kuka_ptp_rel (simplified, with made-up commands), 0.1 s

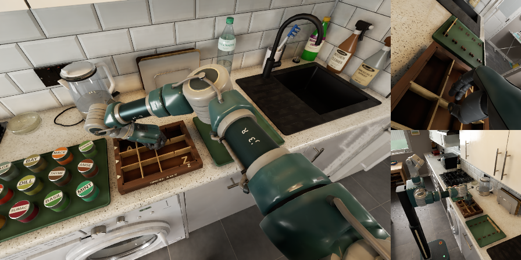R joints 88 3 -113 69 -98 106 -22, 555 -21 965, -1 -8 -100, -4 -100 8, 10, tips 14 36 124, 24 60 125, 6 61 125, -10 42 57, -21 41 53. Torso joints 789. Base. Head -20 49. Camera 128 -28 1507, 62 -23 -75, -34 -94 0

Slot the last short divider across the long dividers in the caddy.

PTP_REL {A1 1.18, A2 2.45, A3 -0.79, A4 3.06, A5 -1.64, A6 -1.40, A7 -2.54}
GRIP(17.1)
SET_thumb({thumb_x 0.9, thumb_y -1.0, thumb_z 0.0})
SET_ring({ring_x 0.1, ring_y 1.4, ring_z 2.6})
